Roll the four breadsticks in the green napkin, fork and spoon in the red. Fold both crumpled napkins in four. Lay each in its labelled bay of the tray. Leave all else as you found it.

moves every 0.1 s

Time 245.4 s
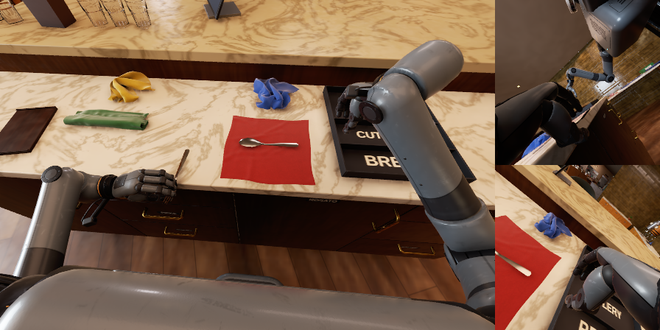C555 R564589350500600500506500600041t517518624i526575624m506575624r485575621e605594264 L444624310582557505443582497031t517478624i526429625m506430625r485429621e407608225 E505556

Lt500495500i500505500m500505500r500505500
Lt500495500i500505500m500505500r500505500
Lt500495500i499505500m500506500r500505500
Lt500495500i499505500m500500499r500505500
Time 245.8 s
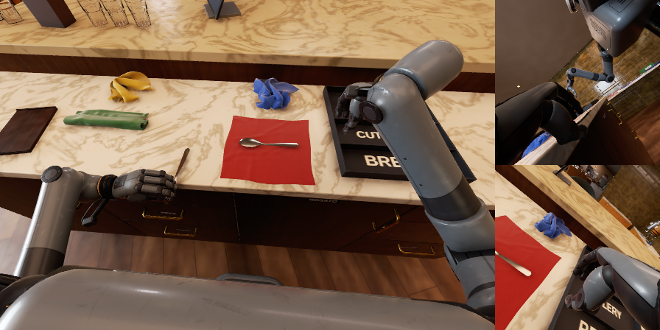C555 R564589350500600500506500600041t517518624i526575624m506575624r485575621e605594264 L444624310582557505443582497020t517472624i525435625m506436625r486435621e407608225 E505556

Lt500495500i499505500m500499500r500505500
Lt500495500i499506500r500505500
Lt500494500i499506500m500499500r500500499
Lt500496499i500502499m500501500r500502499
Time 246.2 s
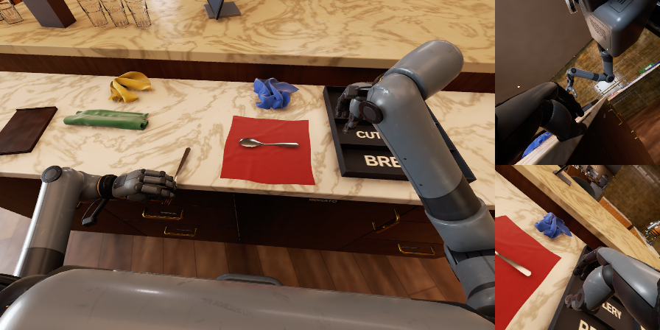C555 R564589350500600500506500600041t517518624i526575624m506575624r485575621e605594265 L444624310582557505443582497014t517468624i525440626m506435625r486438622e407608225 E505556

L500499500t501487495i499507497m500504498r500504499
L500495501t502479491i499511495m500507498r500505498
L500493501t503477490i499514494m500507497r500506498
L500493501i499514494r500506498
